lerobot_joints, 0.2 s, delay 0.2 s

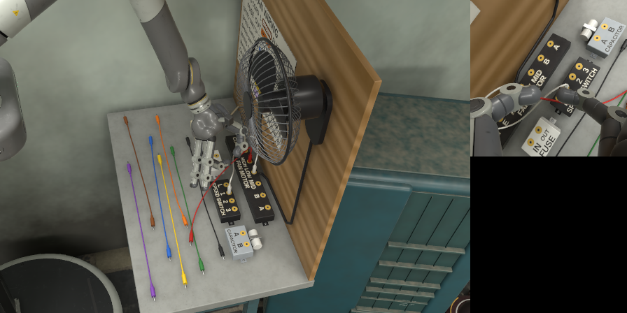R joints -21 59 -15 105 98 -24 84, 660 -60 132, 37 -47 -80, -90 -41 -17, 19, tips 0 -22 158, 30 124 157, 0 20 160, -30 123 158. Torso joints 958. Base. Camera 222 -960 1211, 30 61 -73, 93 -37 7
{"j1.pos": -20.9, "j2.pos": 59.2, "j3.pos": -15.0, "j4.pos": 105.1, "j5.pos": 98.2, "j6.pos": -23.9, "j7.pos": 84.2, "grip.pos": 13, "thumb_x.pos": 0.0, "thumb_y.pos": -22.4, "thumb_z.pos": 158.1, "index_x.pos": 30.3, "index_y.pos": 124.2, "index_z.pos": 157.3, "middle_x.pos": 0.0, "middle_y.pos": 20.4, "middle_z.pos": 160.1, "ring_x.pos": -30.3, "ring_y.pos": 123.3, "ring_z.pos": 158.3, "t1.pos": 958.4, "forward.pos": 0.0, "left.pos": 0.0, "turn_left.pos": 0.0}

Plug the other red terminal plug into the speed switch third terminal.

{"j1.pos": -7.9, "j2.pos": 57.0, "j3.pos": -9.7, "j4.pos": 110.1, "j5.pos": 113.1, "j6.pos": -23.5, "j7.pos": 79.3, "grip.pos": 13, "thumb_x.pos": 0.0, "thumb_y.pos": -22.9, "thumb_z.pos": 157.9, "index_x.pos": 30.3, "index_y.pos": 124.3, "index_z.pos": 157.2, "middle_x.pos": 0.0, "middle_y.pos": 20.9, "middle_z.pos": 160.4, "ring_x.pos": -30.3, "ring_y.pos": 124.9, "ring_z.pos": 156.7, "t1.pos": 958.3, "forward.pos": 0.0, "left.pos": 0.0, "turn_left.pos": 0.0}
